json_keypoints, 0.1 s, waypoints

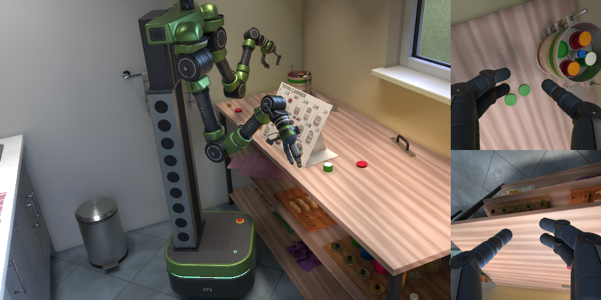R 474 -425 957, 26 -10 -96, -31 93 -18, 36, tips 0 -27 145, 12 26 147, -12 26 147. L 359 677 1021, 18 28 -94, 98 2 19, 41, tips 0 30 145, 12 -28 146, -12 -28 146. Base. Camera 452 -1870 1762, -15 88 -45, 99 12 -9
{"right": {"points": [442.3, -412.7, 1072.0, 482.8, -450.8, 962.0, 465.3, -398.6, 951.8], "thumb": [0.0, -27.0, 145.5], "index": [11.5, 26.1, 146.9], "middle": [-11.5, 26.1, 146.9]}, "left": {"points": [337.4, 643.5, 1134.1, 389.2, 677.5, 1026.9, 329.3, 676.5, 1015.0], "thumb": [0.0, 29.8, 145.3], "index": [11.5, -28.2, 146.5], "middle": [-11.5, -28.4, 146.4]}, "base": [0.0, 0.0, 0.000]}

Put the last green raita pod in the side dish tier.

{"right": {"points": [498.0, -347.3, 1050.6, 537.1, -372.5, 936.4, 506.0, -326.4, 929.4], "thumb": [0.0, -27.2, 145.9], "index": [11.5, 26.0, 147.0], "middle": [-11.5, 26.0, 147.0]}, "left": {"points": [257.8, 614.5, 1122.8, 310.2, 670.5, 1025.5, 252.2, 661.7, 1008.4], "thumb": [0.0, 29.1, 145.5], "index": [11.5, -28.4, 146.5], "middle": [-11.5, -28.5, 146.3]}, "base": [0.3, -0.1, 0.002]}
